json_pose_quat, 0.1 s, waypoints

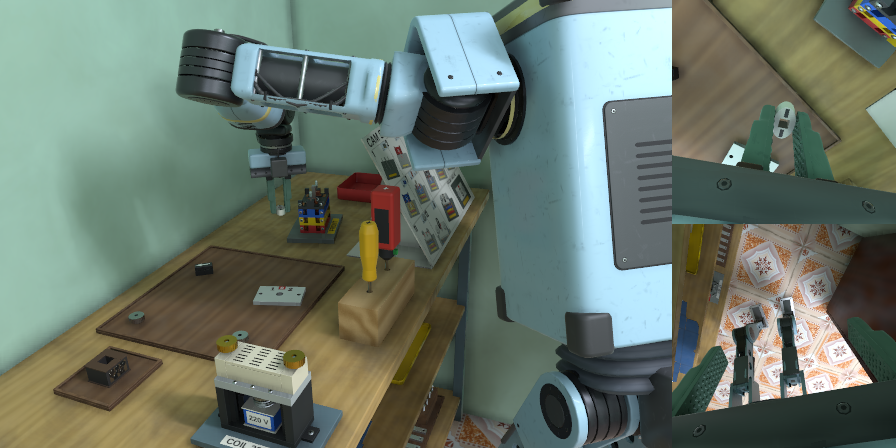R 330 -157 301, 1 0 -100, 0 -100 0, 110. L 422 469 127, 0 2 -100, 1 -100 -2, 18. Base. Camera -723 545 572, 91 -15 -39, -18 -98 -4
{"right": {"position": [0.330, -0.157, 0.301], "rotation": [0.000, 1.000, 0.000, 0.003], "gripper": 0.110}, "left": {"position": [0.422, 0.469, 0.127], "rotation": [0.009, -1.000, -0.004, 0.000], "gripper": 0.018}, "base": [0.000, 0.000, 0.000]}

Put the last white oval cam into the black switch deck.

{"right": {"rotation": [0.000, 1.000, 0.000, 0.001]}, "left": {"position": [0.475, 0.435, 0.137], "rotation": [0.006, -0.998, 0.057, -0.003], "gripper": 0.015}}
